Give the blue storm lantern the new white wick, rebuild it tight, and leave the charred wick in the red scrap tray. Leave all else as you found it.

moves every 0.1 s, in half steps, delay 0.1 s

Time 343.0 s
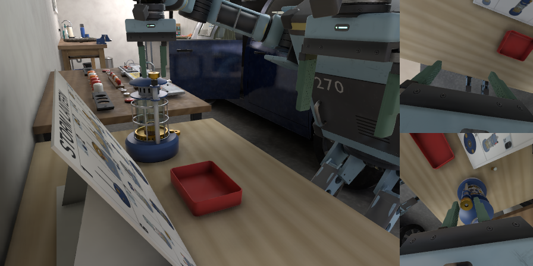C521 R470533424501600500400501494035e495488496 L545533340500600500452501588110e610501307

R500500500500614500500e506482501
R500500500500614500500
R500498500500616502500
R500500500502614500500
R500500500500614500500
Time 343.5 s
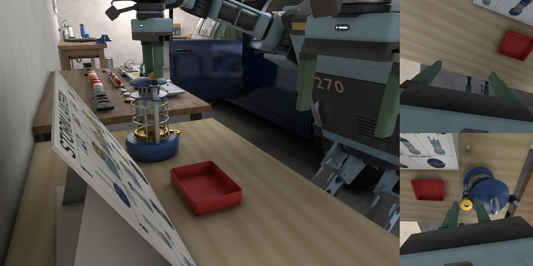C521 R470533424501600500446501584035e496484496 L545533340500600500452501588110e610501307

R500500500500614500500e508480497
R500500500500614500500
R500498500500616502500
R500500500502616502500
R500500500500614500500
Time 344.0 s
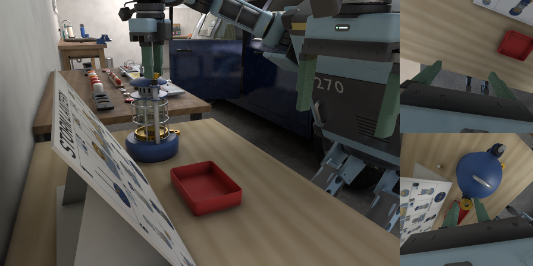C521 R470533424501600500546500589035e498480496 L545533339501600500452501588110e610501307

R498500500500614500500e510480497
R498500502500606500465
R500498500500568500500
hold
hold
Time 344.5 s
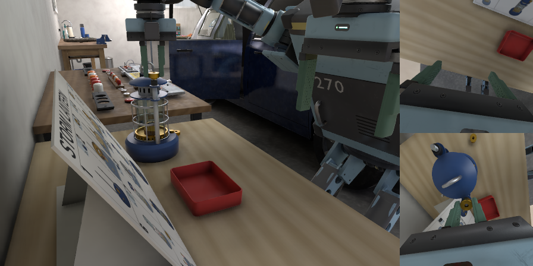C521 R470533424501600501599499517026e499476495 L545533340500600500452501588110e610501307

R500500500500492500500
R500500500500452500500
R500500500500410500500
R500500498500390500500
R502500500500386498500
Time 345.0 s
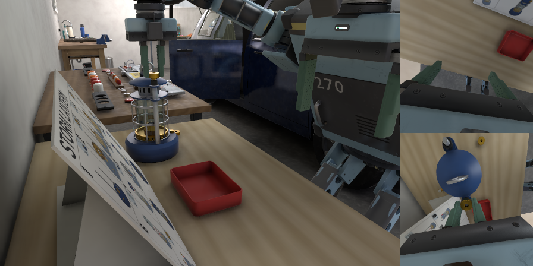C521 R470533424501600500588499547025e499478495 L545533339501600500452501588110e610501307

R502500500500386498500e494514501
R502500500500386498500
R502500500500384498500
R502500500500384498500
R502500502500386498500
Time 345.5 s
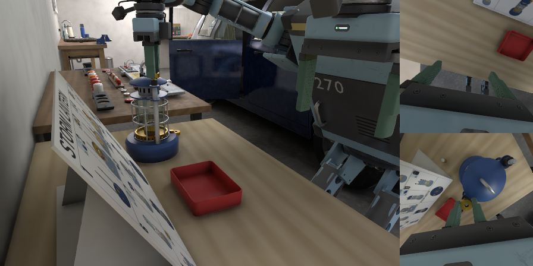C521 R470533424500600500503500600025e497482496 L545533339501600500452501588110e610501307

R502500502500386498500e496510501
R502500502502386498500
R502500502502386498500
R502500502500386498500
R503500504500384498500
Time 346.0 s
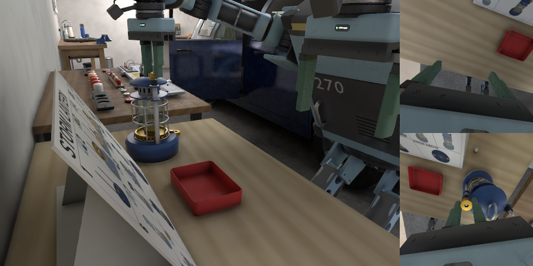C521 R470533424501600500415501552025e495486496 L545533339501600500452501588110e610501307

R503500504500384498500e496510501
R501500504500386498500
R500500502500386498500
R500500502500386500500
R498500502500386498500e498508498
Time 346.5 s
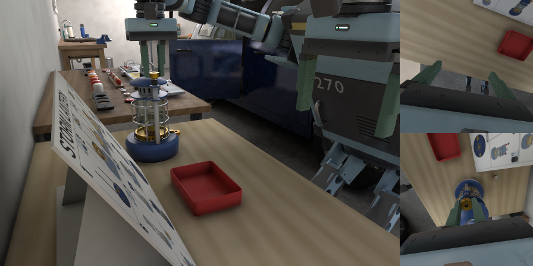C521 R470532424501600500413501451025e494490496 L545533339500600500452501588110e610501307

R498500502500386498500
R498502502500386500500
R498502502500386500500
R498500500500384500500
R498502500500384500500e500502500
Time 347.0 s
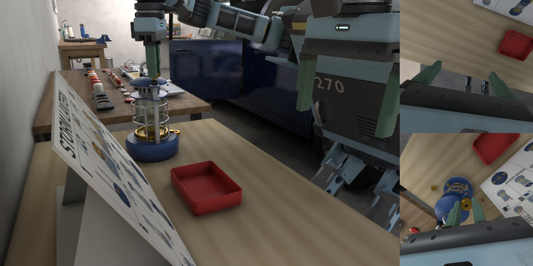C521 R470532424501600500500500400025e493493495 L545533339500600500452501588110e610501307

R498502500500386500500
R498502500500394500500
R498502498500432500500
R500502498500474500500
hold
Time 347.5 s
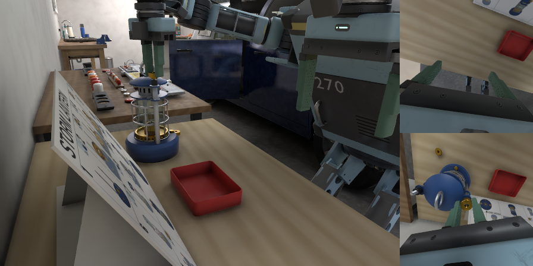C521 R470532424501600501579500439025e493494495 L545533340500600500452501588110e610501307

hold
R500502498500500500510
hold
hold
hold
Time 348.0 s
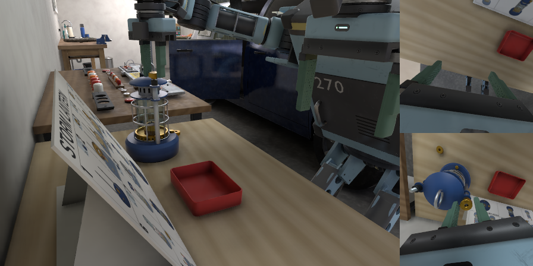C521 R470533424501600501581500441035e493494495 L545533339501600500452501588110e610501307

R500498500500526500500
R500498500500570500500
R500500500500602500500
R500500500500614500500e502490500
R500500500500616500500
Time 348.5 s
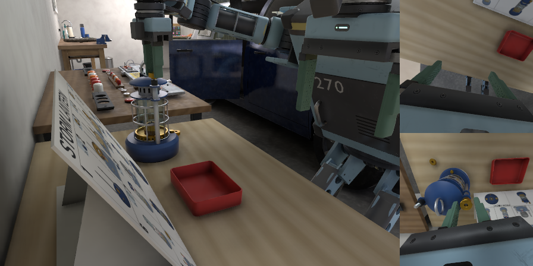C521 R470532424501600501548500412035e493494495 L545533339500600500452501588110e610501307

R500500500500614500500
R500500500500614500500e505484503
R498500500500614500500
R500498500500614500500
R500500500500616500500
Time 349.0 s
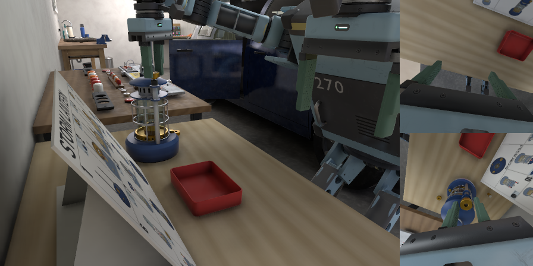C521 R470533424501600500447501415035e494490495 L545533340500600500452501588110e610501307

R500500500500616500500
R500500500502614500500
R500500500502614500500e506484501
R500500500500614502500
R500500502500614502500
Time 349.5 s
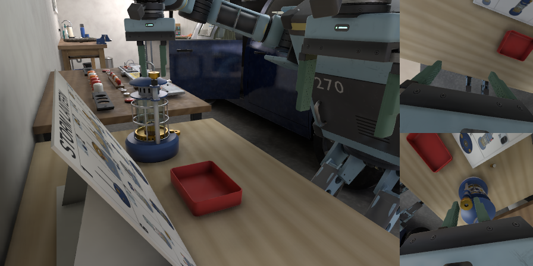C521 R470533424502600500400502504035e495488495 L545533339501600500452501588110e610501307

R500500500500614500500
R500500500500614500500e506482499
R500500500500614500500
R500498500500614500500
R500500500500616500500
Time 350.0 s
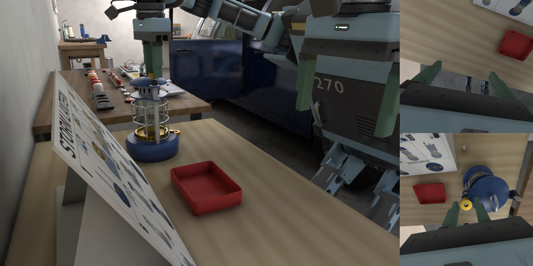C521 R470532424501600500454501589035e496484496 L545533339500600500452501588110e610501307

R500500500500616500500
R500498500502614500500e509478493
R500500500502614500500
R500498498500614502500
R500500500500614502500
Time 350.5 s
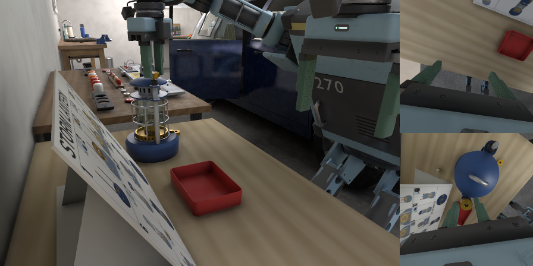C521 R470532424501600500555499583035e498480495 L545533339501600500452501588110e610501307

R498500502500614500500
R500500500500590500465
R500500500500544500500
R500500500500512500500
hold
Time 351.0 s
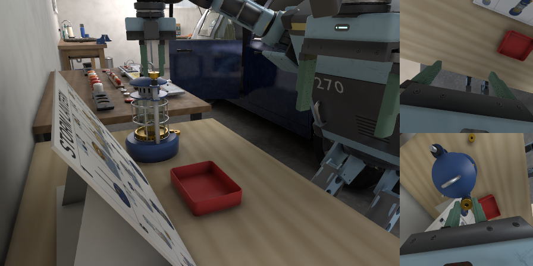C521 R470532424501600501599499516026e499477495 L545533339500600500452501588110e610501307

R498500500500474500500e500500500
R500500500500430500500
R500500500500398500500
R500500500500388498500
R500502500500386498500e494514503
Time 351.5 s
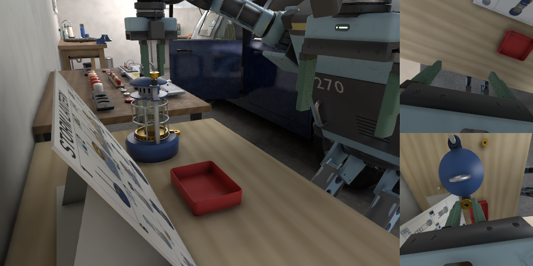C521 R470532424501600500583499555025e498478495 L545533339500600500452501588110e610501307

R500502500500386500500
R500502500500386500500
R500502500500386498500
R500502500500386498500
R500502500500386500500
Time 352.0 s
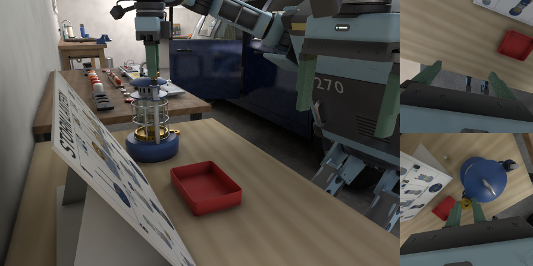C521 R470532424501600500494500600025e497483496 L545533339500600500452501588110e610501307

R500502500500386500500e496510501
R500502502500386498500
R500502502500386498500
R500502502500386500500
R500502502500386500500
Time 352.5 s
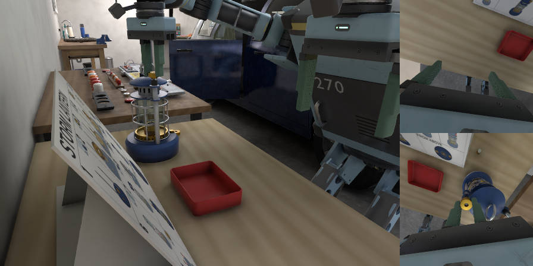C521 R470532424501600500410501544025e495487496 L545533339500600500452501588110e610501307

R500502502500386498500e498506498
R500502502500386498500
R500502502500386500500
R500502502500388500500
R500502502502388498500
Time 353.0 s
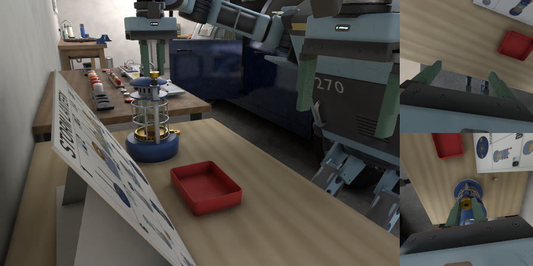C521 R470532424501600500417501444025e494489496 L545533339500600500452501588110e610501307

R500502502502386498500
R500502502500386500500
R500500500500386500500e500502500
R500496500500382498500
R500494500500406498500
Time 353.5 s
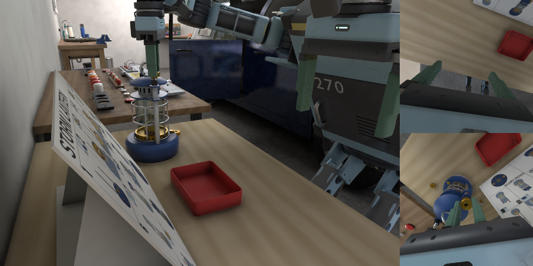C521 R470532424501600500507500400025e493492495 L545533339501600500452501588110e610501307

R500496500500454500500
hold
hold
R500498500500500500500
hold
R500500500
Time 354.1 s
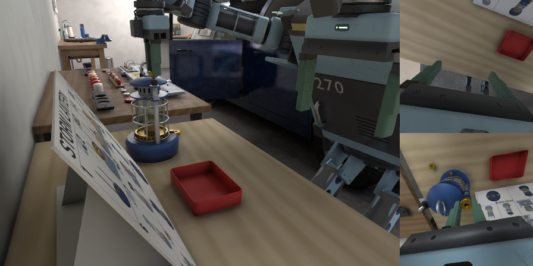C521 R470531424501600501548500412025e493493495 L545533340500600500452501588110e610502307

R500490500
R500472500
R508456511500506500500
R520448529500514500500e512460531
R536456554500522500500e514458557
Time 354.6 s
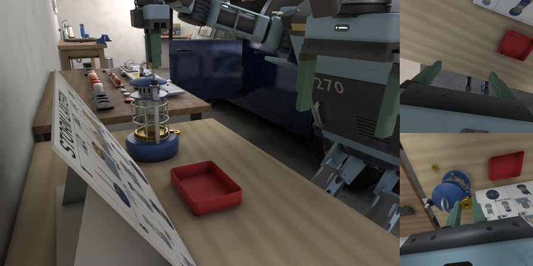C521 R471525426501600501545500411025e494491495 L545533339501600500452501588110e610502307

R549476576500524500500e514478585
R557500589500524498500
R559510593500526498500
R559528587502528498500
R551554576502530500500
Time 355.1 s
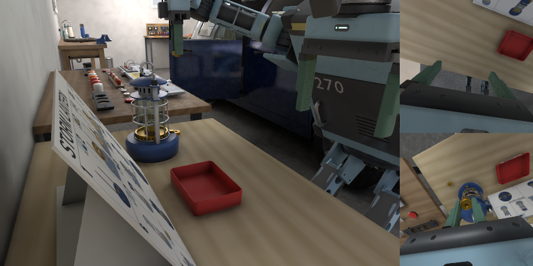C521 R485522447501600500524500403025e498487517 L545533340501600500452501588110e610501307

R538580555502532500500e516534568
R521598533500530498500e508540545
R510608515500526498500e502542528
R503614506500524500500e496550517
R500612502500524500500
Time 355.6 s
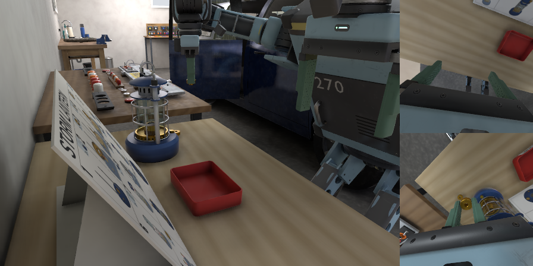C521 R492546457501600501497501400025e500496533 L545533340501600500452501588110e610501307

R500610500500524500500
R500612500500524500500
R500612500500524502500
R500604500500520502500e495536493
R500590500500514500500e495530493
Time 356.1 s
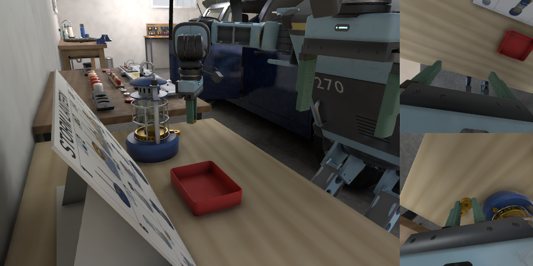C521 R492576458501600501475501403025e499509533 L545533340501600500452501588110e610501307

R500568500e495522493
R500546502500502500500
R498518500
R500512500
hold
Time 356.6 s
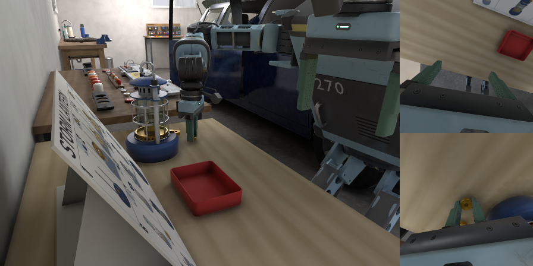C521 R492588458501600500470501405025e498514531 L545533340500600500452501588110e610502307

hold
hold
R500508500500500500517
R500506500
hold
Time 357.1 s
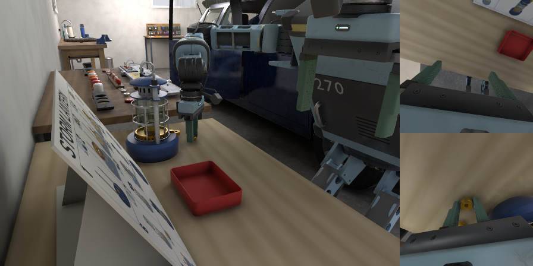C521 R492589458501600501470501405039e498515531 L545533339501600500452501588110e610502307

R500494500
R500478500
R500456500500502500488
R500428500500510500500
R498406500500520500500
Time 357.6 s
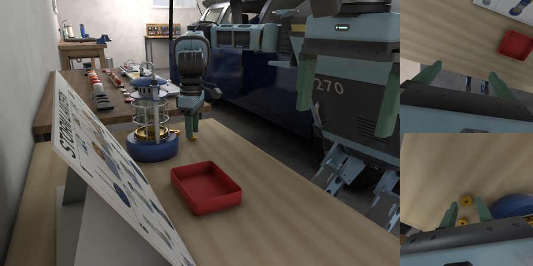C521 R492582458501600500469501405042e498513532 L545533339501600500452501588110e610502307

R500394500500524500500e505454505
R502392500500524500500
R500392498500524500500
R500394500502526498500
R500394500502526498500
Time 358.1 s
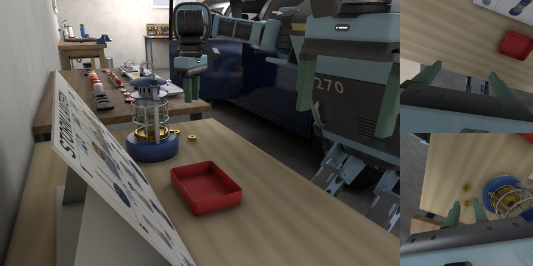C521 R492554458501600500449500414030e500503534 L545533339501600500452501588110e610502307

R500394500500524500500e507452493
R494394497500526500500
R481396495500528500500
R456414490502530500500
R432432487502532500500
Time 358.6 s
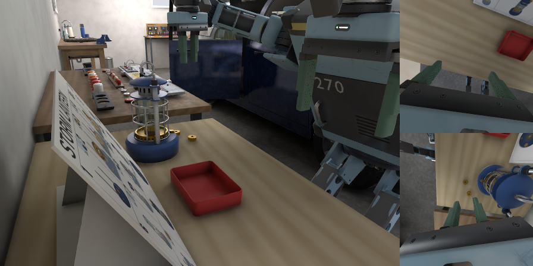C521 R489526457501600500429501429030e501491531 L545533340500600500452501588110e610501307

R411460482500530500500e490478455
R400482480500528502500e489484453
R398496480500526502500e486490445
R407504483500522502500
R434516487500518502500
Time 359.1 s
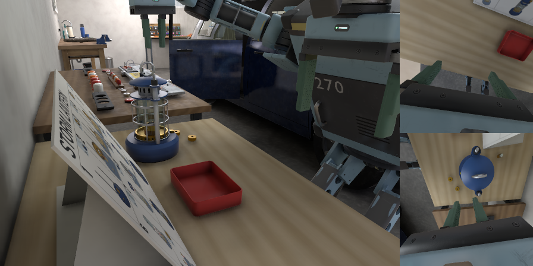C521 R465518452502600500413502450030e498486518 L545533339501600500452501588110e610501307

R461524493500512502500
R482518499500506502500
hold
hold
hold
R500520498
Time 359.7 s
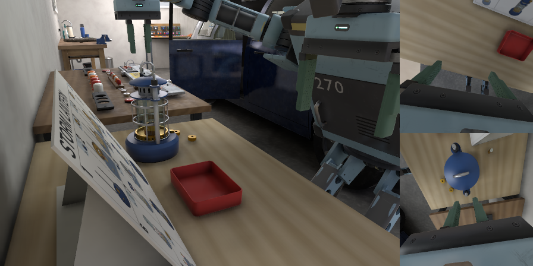C521 R458521450501600500410501457030e497487513 L545533340500600500452501588110e610501307

R502540498
R500560500
R500566500
R500556500
R500536500
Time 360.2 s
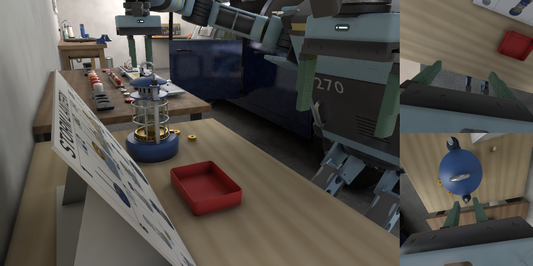C521 R458532450501600500410501457030e495492515 L545533339500600500452501588110e610501307

R500516498
hold
R500500500
R500500500500500500470
hold
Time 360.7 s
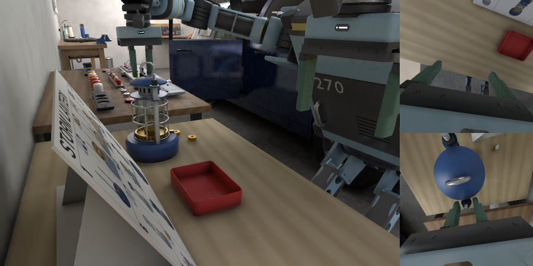C521 R458537450501600500410501457030e495494516 L545533339500600500452501588110e610501307

hold
hold
hold
hold
R500488500
R500472500
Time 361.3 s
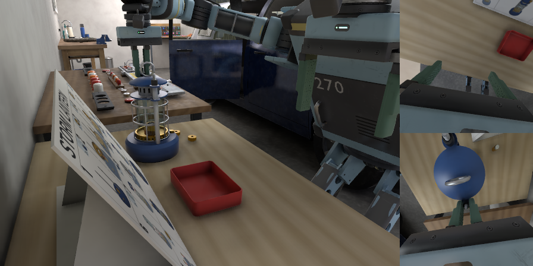C521 R458537450501600500410501457015e495494515 L545533340501600500452501588110e610501307

R500452500e505474491
R504442499e507468491
R523450495
R547466491
R575484488
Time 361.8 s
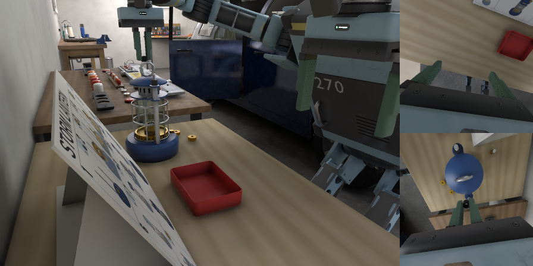C521 R461525449501600500410501457015e496489514 L545533339500600500452501588110e610501307

R597494484
R606504481
R606512481
R598534482e503498508
R587558484
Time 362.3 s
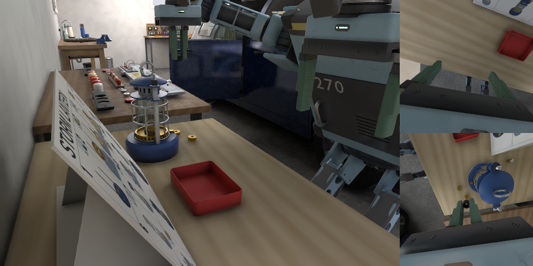C521 R487526445500600500410500457015e498487519 L545533339501600500452501588110e610501307

R561582489
R535600493
R516608498e488544504
R506610499e490540501
R500610500e490544501
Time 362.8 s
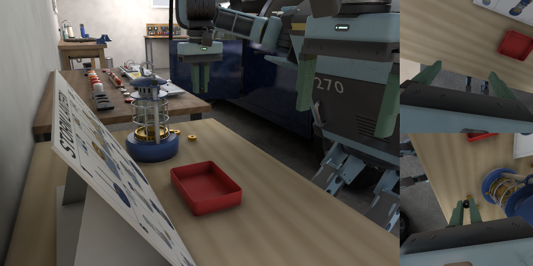C521 R499550443501600501410501457015e496494519 L545533339501600500452501588110e610501307

R498612500e489550495
R500612500e491546493
R500608500
R500594500
R500578500
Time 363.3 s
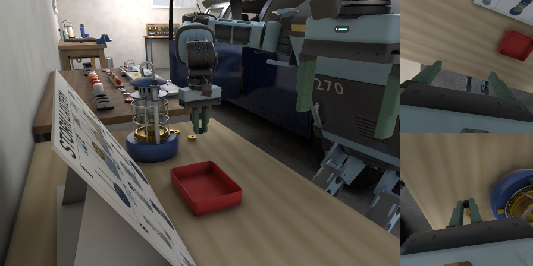C521 R499579443501600501410501457015e493506518 L545533339501600500452501588110e610502307

R500556502
R500532502
R500512500
R500508500
hold
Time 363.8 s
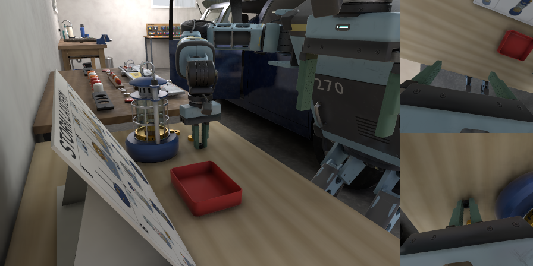C521 R499588443501600500409501458015e493513517 L545533340500600500452501588110e610502307

hold
R500506500500500500515
R500502500
hold
R500494498
R500478500
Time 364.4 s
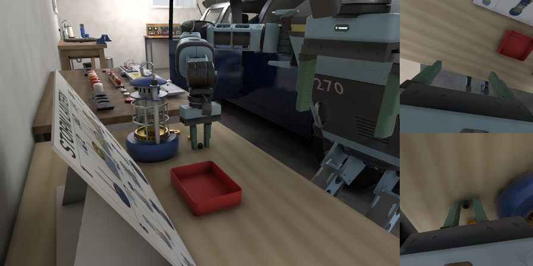C521 R499589443501600500409501458030e493513517 L545533339501600500452501588110e610502307

R500458500
R498428500e505462505
R500406500
R500394500
R502396500
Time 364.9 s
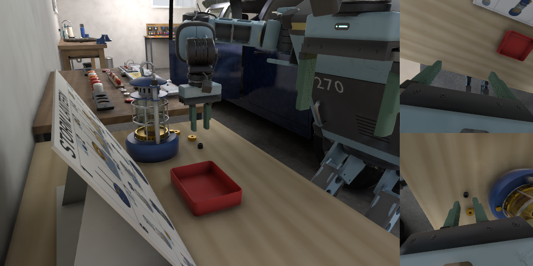C521 R499572443501600500410501457030e494506518 L545533339500600500452501588110e610501307

R500392498e509452505
R500392500e510450503
R500392500e512448500
R500394500
R495394495
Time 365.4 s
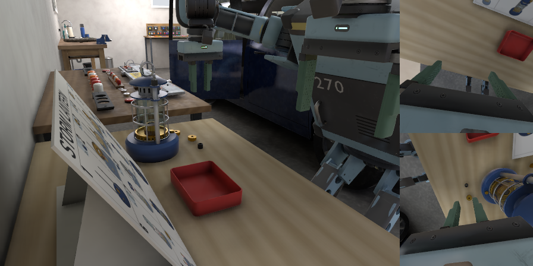C521 R499543443501600500410501457030e496493520 L545533340501600500452501588110e610501307

R486398490
R466412476
R444430463e501468451
R424458450e497476436
R416480445
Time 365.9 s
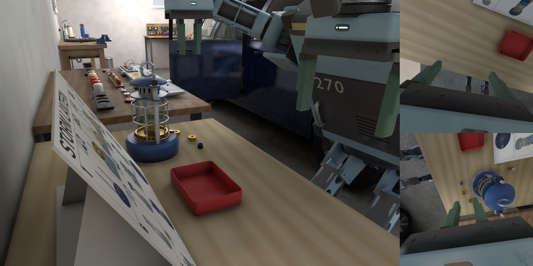C521 R490519437501600500410501457030e498483513 L545533340501600500452501588110e610501307

R415498443
R420504449
R442516464
R467524478
R487520492
